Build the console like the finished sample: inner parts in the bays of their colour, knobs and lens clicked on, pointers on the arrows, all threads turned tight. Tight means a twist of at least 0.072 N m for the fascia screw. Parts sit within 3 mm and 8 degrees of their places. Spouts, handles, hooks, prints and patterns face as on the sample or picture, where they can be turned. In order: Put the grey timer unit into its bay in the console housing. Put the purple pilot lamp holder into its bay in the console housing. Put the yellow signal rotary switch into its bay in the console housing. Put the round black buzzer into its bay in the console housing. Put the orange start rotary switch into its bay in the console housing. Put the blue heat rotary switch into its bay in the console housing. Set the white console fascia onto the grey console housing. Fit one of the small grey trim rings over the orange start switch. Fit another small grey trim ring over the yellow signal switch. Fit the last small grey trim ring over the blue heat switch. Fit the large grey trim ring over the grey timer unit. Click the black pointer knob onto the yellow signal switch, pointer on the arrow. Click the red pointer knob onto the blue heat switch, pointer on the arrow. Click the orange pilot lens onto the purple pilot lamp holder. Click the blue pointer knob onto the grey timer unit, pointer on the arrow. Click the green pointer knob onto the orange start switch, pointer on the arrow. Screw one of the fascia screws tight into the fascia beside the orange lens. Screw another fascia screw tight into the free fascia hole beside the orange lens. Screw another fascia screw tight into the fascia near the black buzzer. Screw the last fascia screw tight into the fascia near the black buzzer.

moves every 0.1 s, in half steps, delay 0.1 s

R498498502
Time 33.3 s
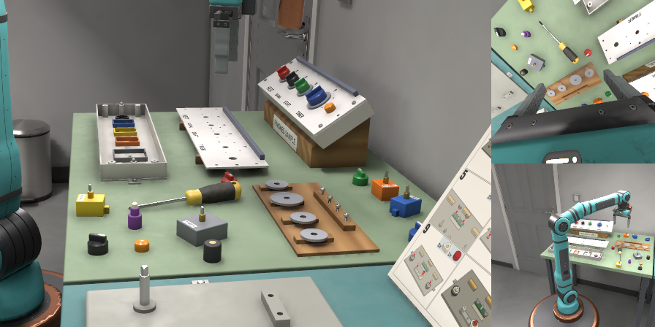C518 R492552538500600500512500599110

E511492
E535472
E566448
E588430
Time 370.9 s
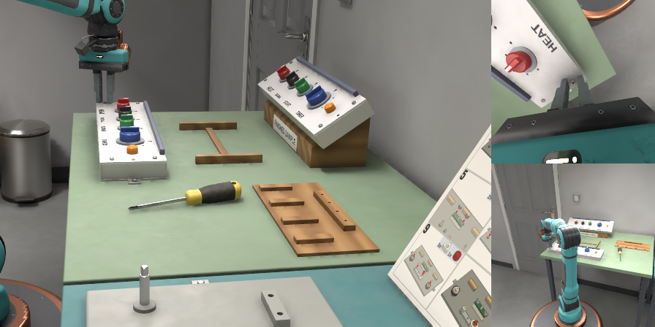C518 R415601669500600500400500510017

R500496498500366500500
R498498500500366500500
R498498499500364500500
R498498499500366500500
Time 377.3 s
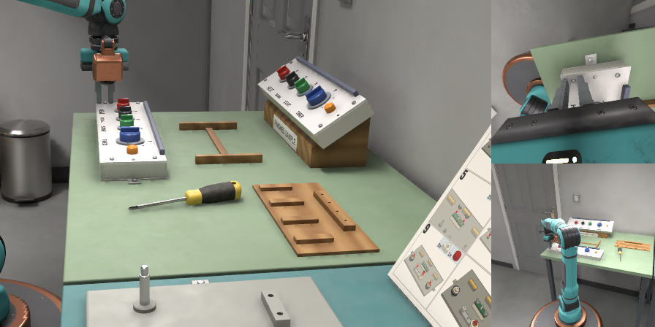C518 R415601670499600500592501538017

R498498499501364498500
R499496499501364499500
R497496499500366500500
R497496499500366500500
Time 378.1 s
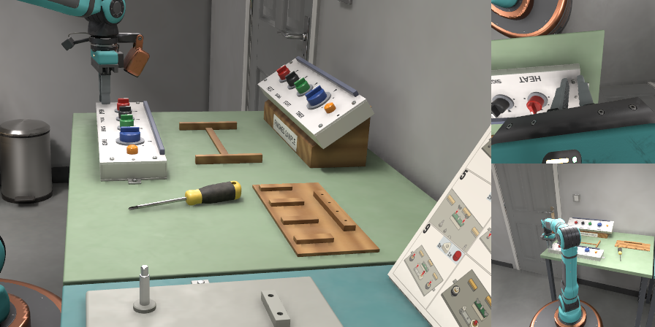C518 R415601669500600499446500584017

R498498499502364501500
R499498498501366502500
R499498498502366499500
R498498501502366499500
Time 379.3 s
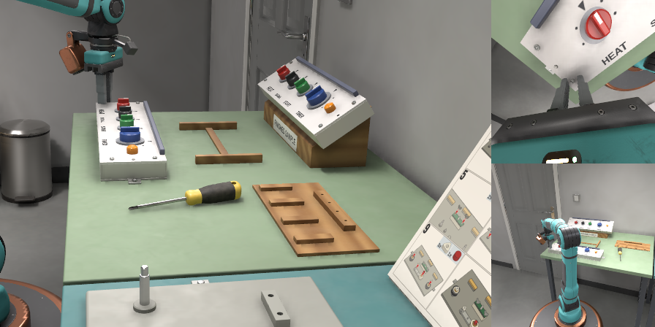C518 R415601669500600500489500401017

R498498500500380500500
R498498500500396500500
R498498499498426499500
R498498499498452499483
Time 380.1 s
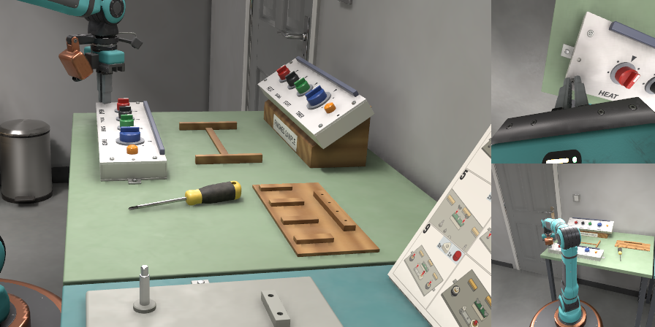C518 R415601669500600500569500427007

R499498499500528500500
R499498499500562500500
R498498499500598500500
R498498499500620500500
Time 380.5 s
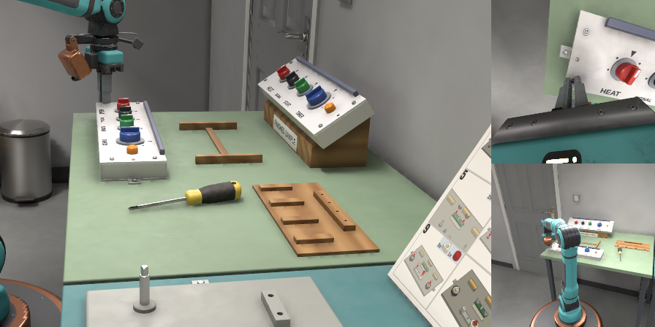C518 R415601669499600500557500418007

R498498499500632500500
R499498498500636500500
R498498498500636498500
R498498498500636498500
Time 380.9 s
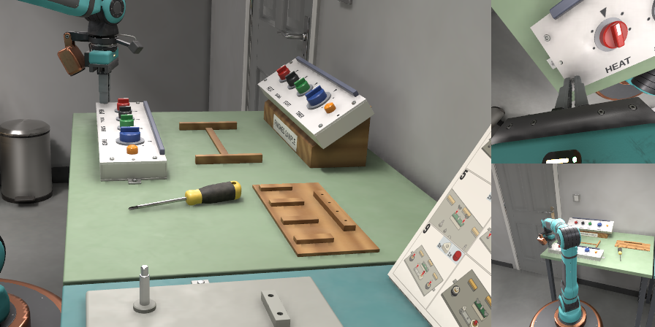C518 R415601670499600500475500403007

R499498498499636498500
R498498497500636500500
R497498497500636500500
R498498496500636500500
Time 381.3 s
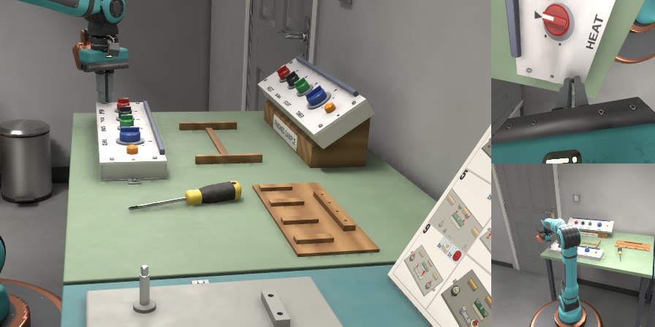C518 R415601670500600500412500453007

R497498497500636500500
R498498498500636500500
R498498496500636500500
R497498497500636500500
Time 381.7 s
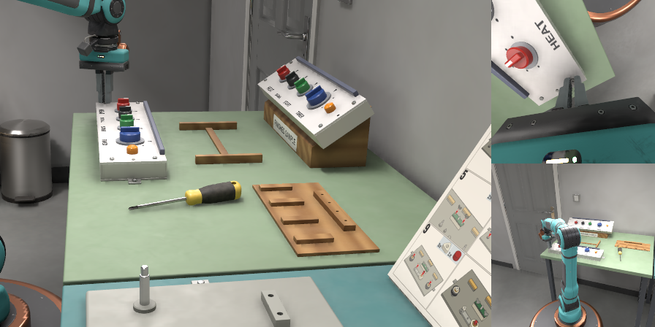C518 R415601670500600500403500523007

R496498497500636500500
R498498497498636501500
R497498497499636502500
R496498498499636502500
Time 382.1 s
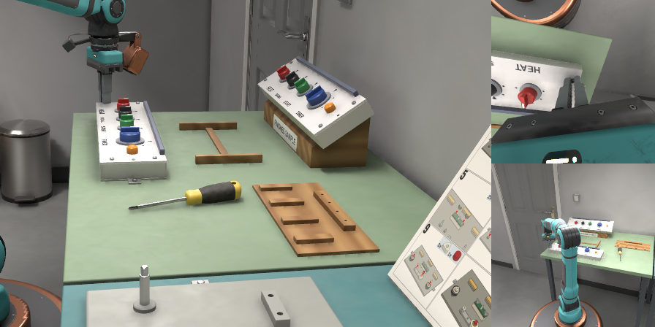C518 R415601670500600500461499592007

R497498497498636499500
R496498498498636500500
R496498498498636500500
R495500497500636500500
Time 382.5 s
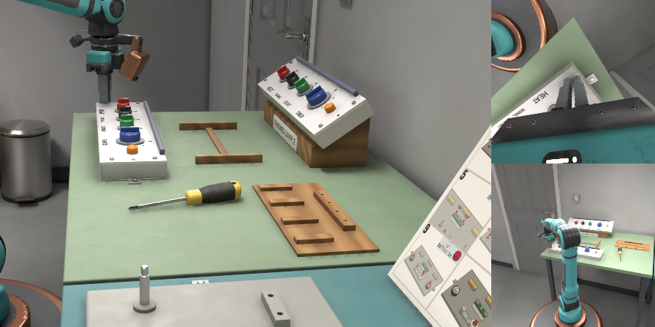C518 R415601670500600500532500595007

R496500498500636500500
R496500498500638500500
R496500499499636502500
R496500498499626502500
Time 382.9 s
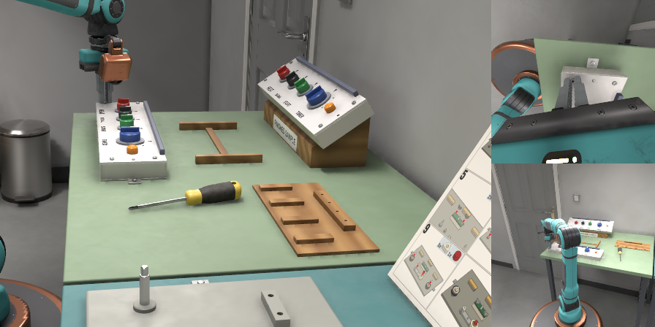C518 R415601669501600500592499540007

R496500499500608502500
R496500500502576500500
R498498500500542500500
hold
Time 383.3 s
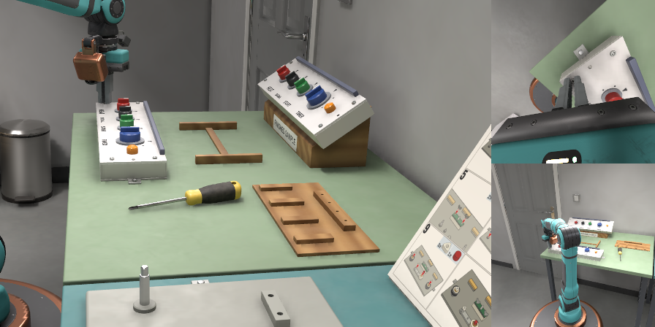C518 R415601669500600500596500470007

R497498499
hold
R497498499502498499510
hold
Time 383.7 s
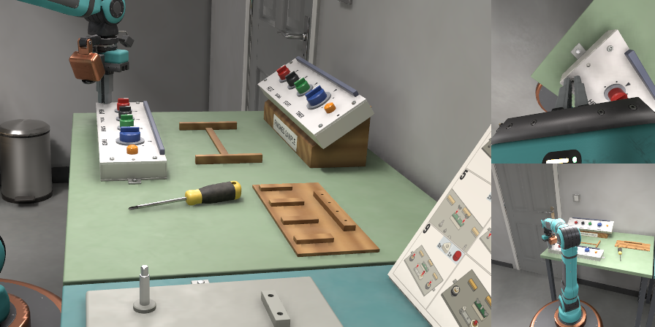C518 R415601669500600500594500467008

hold
R498498501500480500500
R498498501500450500500
R498498501500414500500
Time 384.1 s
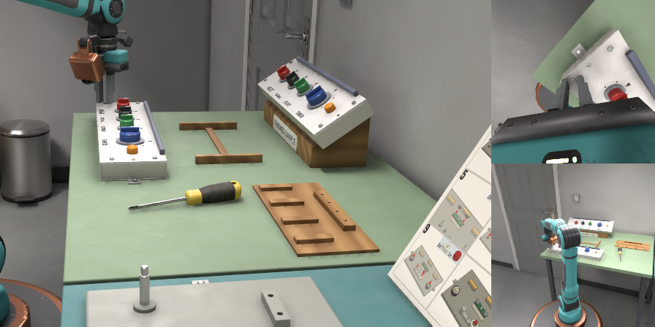C518 R415601669500600500595500470017

R498498498500388500500
R498498498500374500500
R498498498500370500500
R498498499500368500500
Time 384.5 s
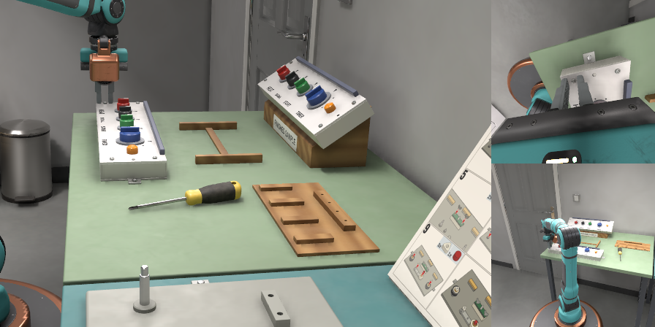C518 R415601669500600500592500538017

R498498499500366500500
R498498499500366500500
R499498498502366499500
R497498499502368499500
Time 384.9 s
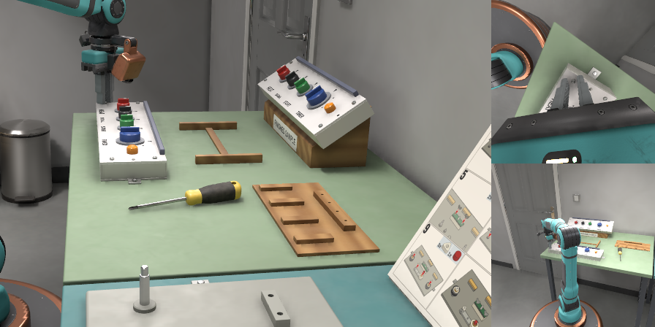C518 R415601669499600500536501593017

R498498499502368499500
R498498498500366500500
R498498498500366500500
R498498499500366500500
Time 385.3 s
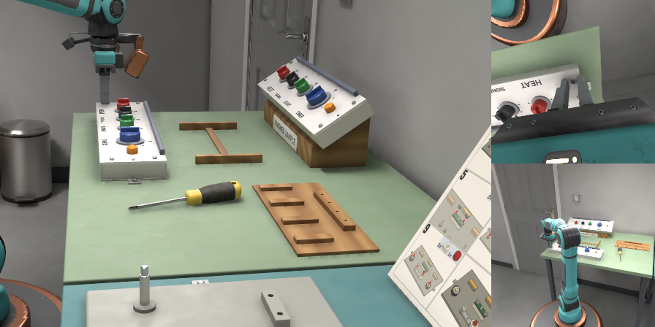C518 R415601669500600500457500590017

R498498499500368500500
R499498499500378500500
R499498498500396500500
R497498499502424499500
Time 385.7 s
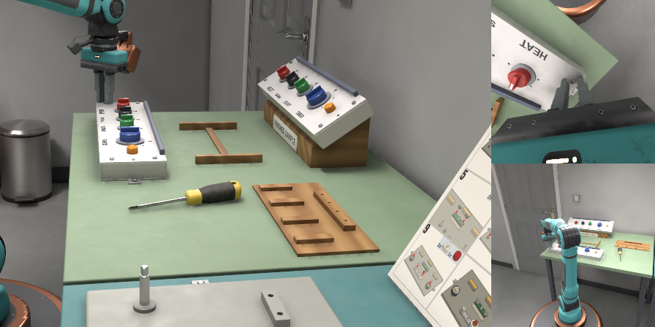C518 R415601669500600499409500541017

R498498499502450499483
R498498498500474500500
hold
hold
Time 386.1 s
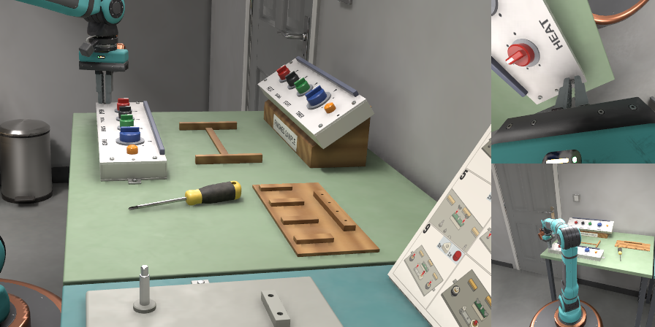C518 R415601669500600500400500505007

hold
R498498500500520500500
R498498500500552500500
R498498500500588500500
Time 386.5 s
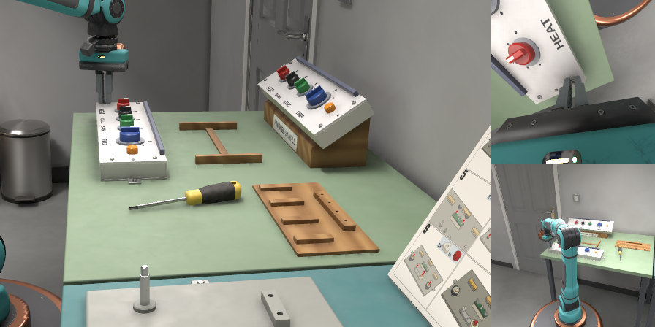C518 R415601669500600500401500510007

R498498500502614500500
R498498499502628499500
R497498499502634499500
R497498500500636500500
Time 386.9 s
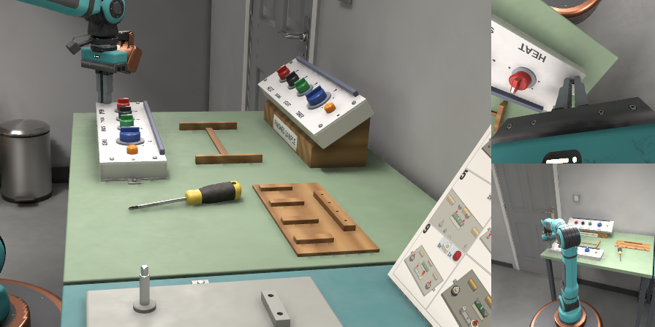C518 R415601669500600500429500571007

R498498499500636500500
R498498499500636500500
R498498499500636500500
R498498498500636500500
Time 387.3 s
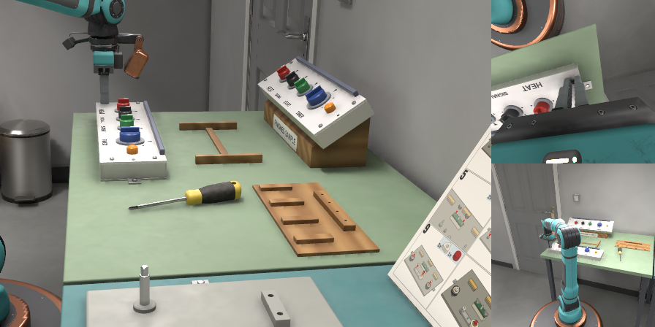C518 R415601670500600500494500600007

R498498498500638500500
R499498498498638501500
R498498497498636501500
R497498497499624501500
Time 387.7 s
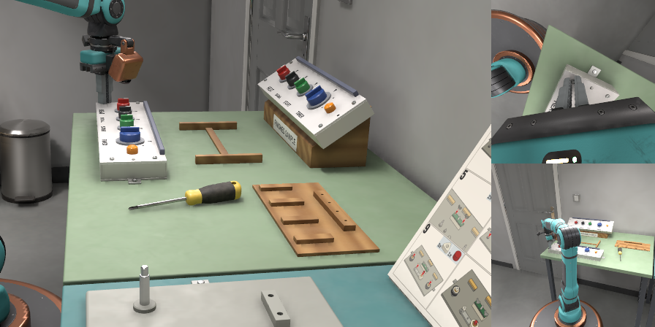C518 R415602670500600500577500564008

R497498498500608500500
R496498498500576500500
hold
hold
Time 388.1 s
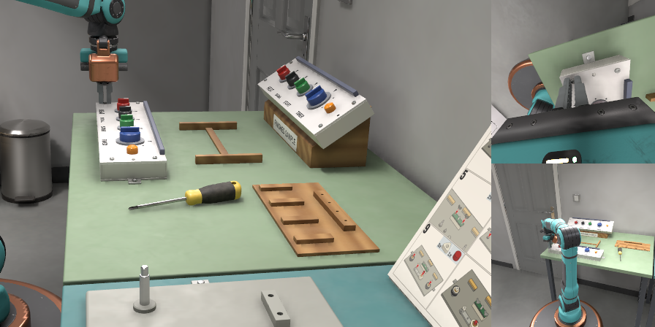C518 R415602670500600500600500509007

hold
R498498498500500502510
hold
hold
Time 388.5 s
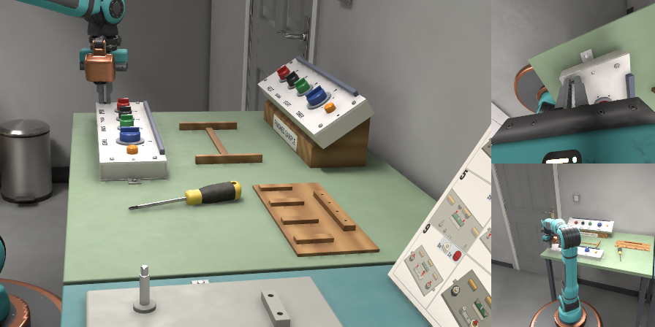C518 R415602669500600500600500507017

R498498500500500500500
hold
R498498500500480500500
R498496498500446500500
R498496498500410500500
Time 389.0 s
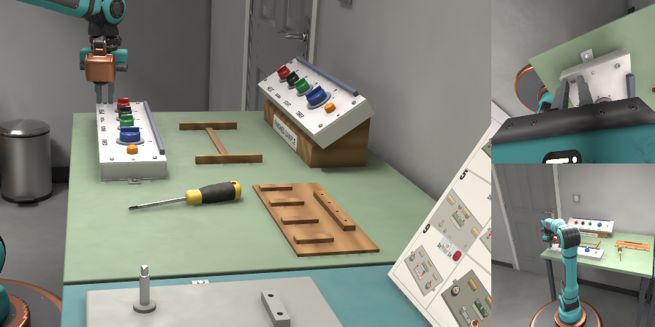C518 R415602670500600500600500509017

R498498498500384498500
R498498499501372498500
R498498499500366500500
R497498500500366500500
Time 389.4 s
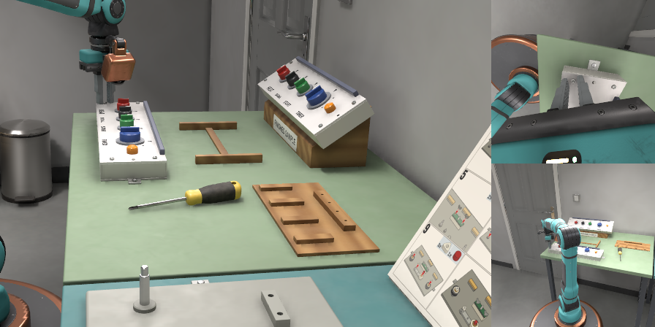C518 R415601669500600500569500573017

R497498500500364500500
R497498499502364499500
R498498499502364500500
R498498498500370500500
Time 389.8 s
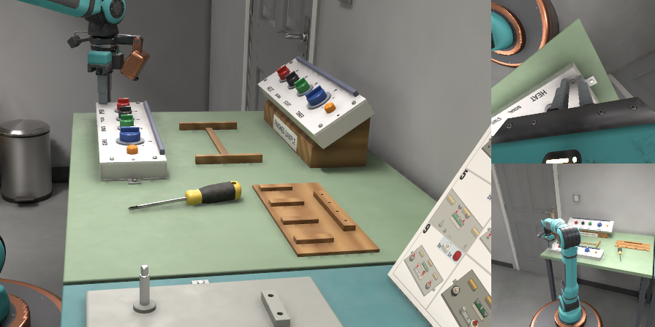C518 R415601670500600500493500600017

R498498498500386500500
R498498499500408500500
R498498499500438500500
R498498499500464500483
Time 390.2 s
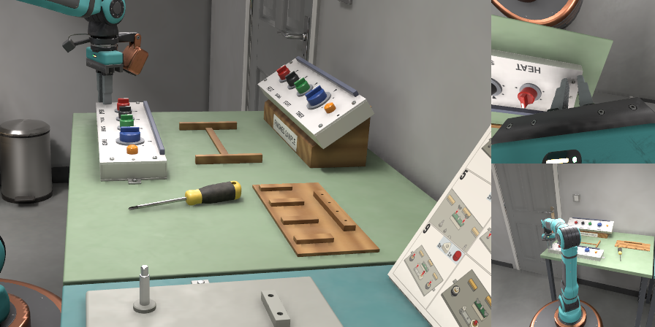C518 R415601669500600500433500574017

R499498499500484500500
hold
hold
R499498498502510499500
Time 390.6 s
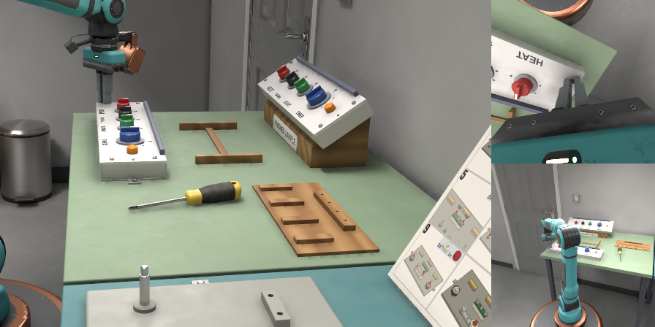C518 R415601669500600499425500566007

R499498498502540499500
R499498499500576500500
R499498499500608500500
R498498499500624500500
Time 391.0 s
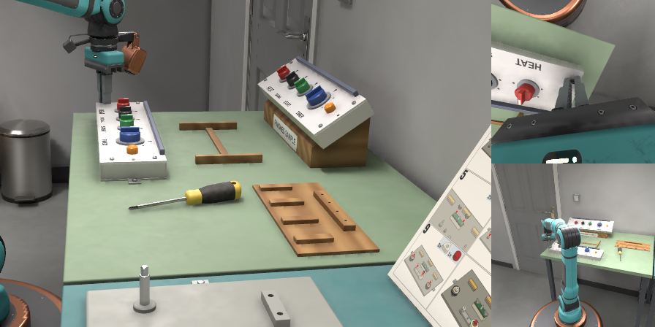C518 R415602669500600500439500580008

R498498499500632500500
R499498498498632499500
R498498498498632500500
R498498498498632500500
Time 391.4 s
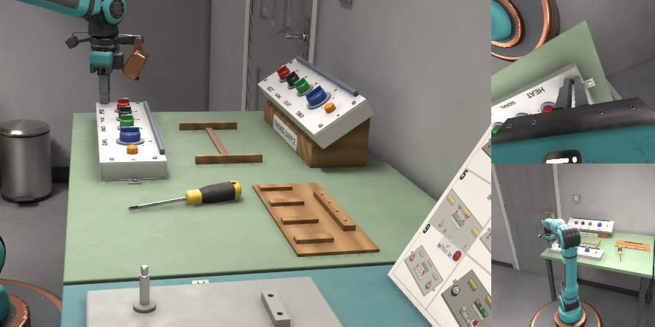C518 R415602670499600501512500599008

R497498499500634500500
R497498499500634500500
R497498497500626500500
R497498498500612500500
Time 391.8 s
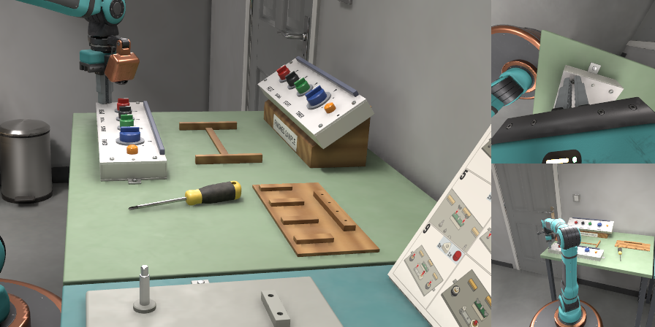C518 R415602670500600501585500552007

R497498496499586502500
R496498499498550501500
hold
R498498500500504500500
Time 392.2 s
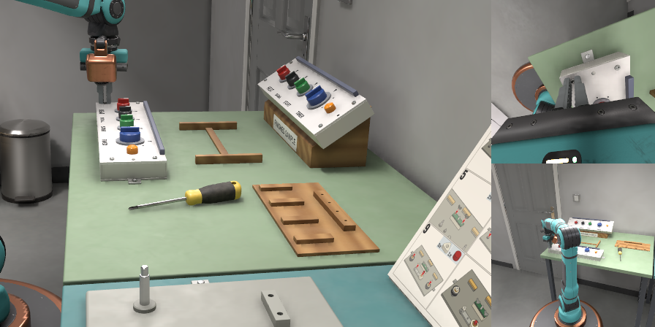C518 R415602669500600500600500507007

hold
hold
R498496500500500500510
hold
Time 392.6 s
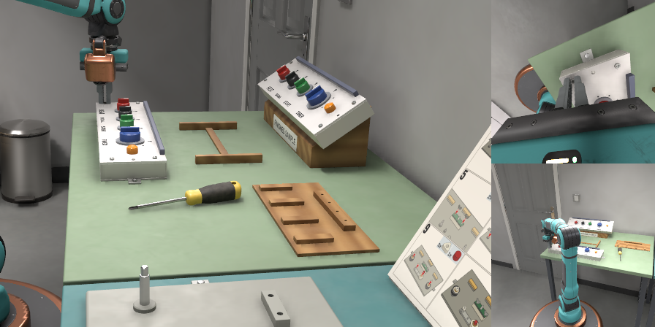C518 R415602669500600500600500507007

hold
R498498498
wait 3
R498486500
R498468500
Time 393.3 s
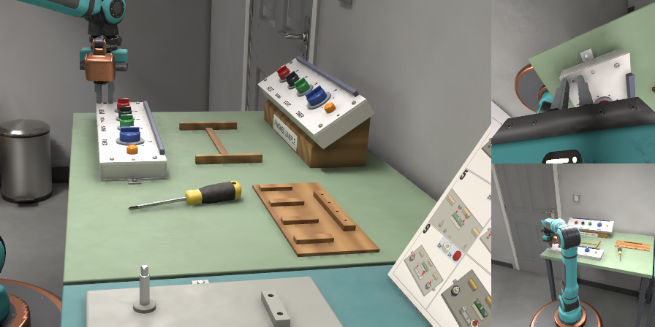C518 R415601669500600500600500507017

R498438496
R501414490
R512398471500496500500
R523396447500494500540
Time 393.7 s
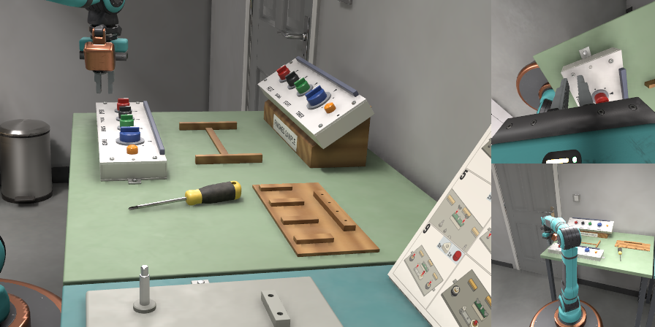C518 R415593669500600500600500507017

R536406422500490500540
R542418407500490500540
R546428400500490500540
R546432399500490498523
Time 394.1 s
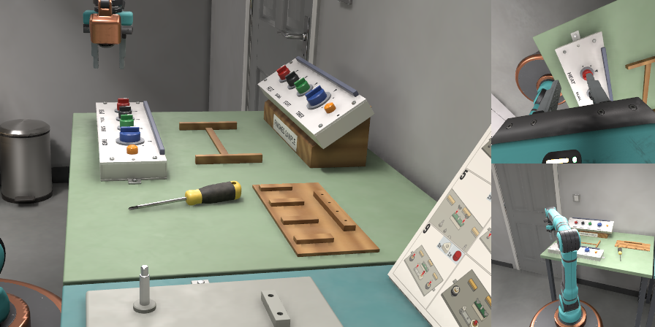C518 R422575656499600500599501512068

R545436401498490498500
R541442409498490498500
R535450423498492500500
R529460438498492500500
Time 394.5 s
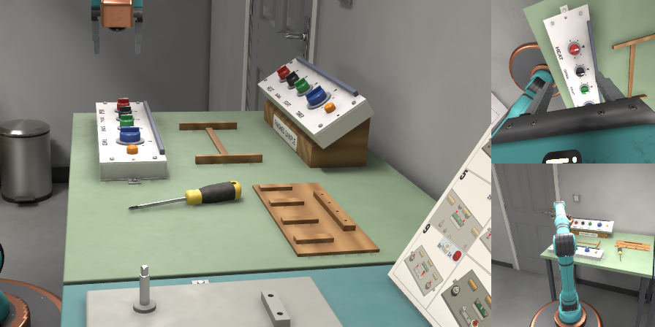C518 R430564639500600501598500518080

R520472457
R512482472
R505490487
hold
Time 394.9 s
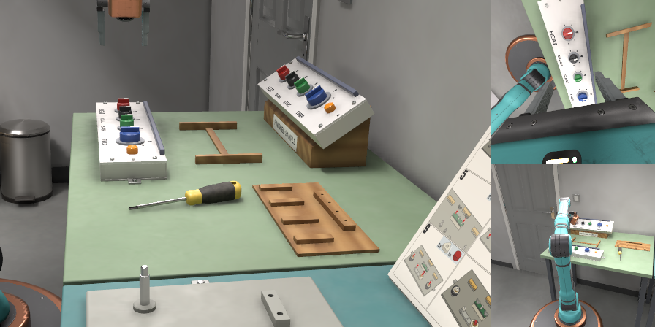C518 R433559631499600500598500521080

hold
hold
R498498500
hold
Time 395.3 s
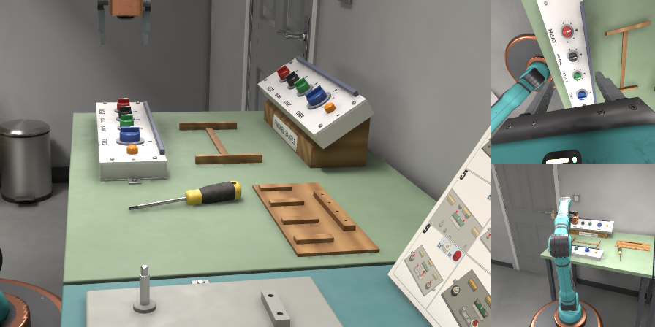C518 R434559631500600500598500521080

hold
hold
hold
hold
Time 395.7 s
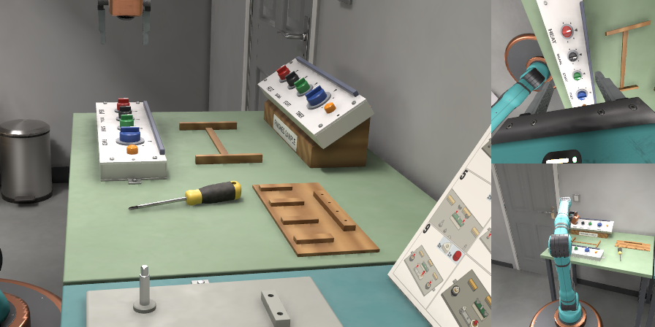C518 R434559631500600500598500521080

done
